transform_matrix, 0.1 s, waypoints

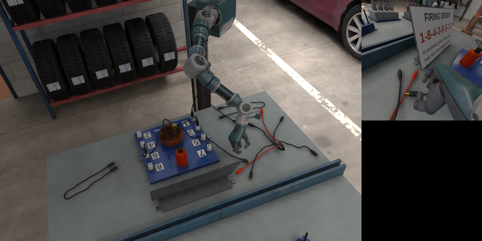R 537 -554 52, 40 -8 -91, -23 -97 -1, 14, tips 17 26 106, 17 67 108, 6 43 74, -10 40 66, -21 39 59. Base. Camera 1004 -1533 1283, -48 55 -68, 80 59 -9
matrix: 0.886 -0.229 0.404 0.537 -0.214 -0.973 -0.082 -0.554 0.412 -0.014 -0.911 0.052; gripper: 0.014; thumb: 0.017 0.026 0.106; index: 0.017 0.067 0.108; middle: 0.006 0.043 0.074; ring: -0.010 0.040 0.066; little: -0.021 0.039 0.059
base: 0.000 0.000 0.000

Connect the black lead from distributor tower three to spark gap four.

matrix: 0.899 -0.125 0.420 0.546 -0.118 -0.992 -0.041 -0.557 0.422 -0.013 -0.906 0.036; thumb: 0.017 0.027 0.106; index: 0.017 0.065 0.107; middle: 0.006 0.043 0.073; little: -0.021 0.040 0.058
base: 0.001 -0.001 0.000
